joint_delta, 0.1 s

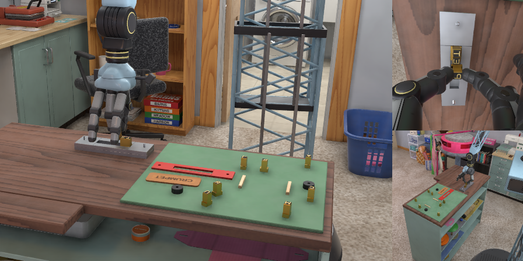R joints 55 75 14 91 -40 16 -3, 551 -458 872, 7 0 -100, 98 -17 7, 9, tips 0 -17 175, 30 94 177, 0 14 178, -30 94 176. Torso joints 840. Camera 1850 -148 1359, -93 -7 -35, -9 100 3

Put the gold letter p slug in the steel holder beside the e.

R499505498496500498500491t500509496i500501500m500485494r500500500
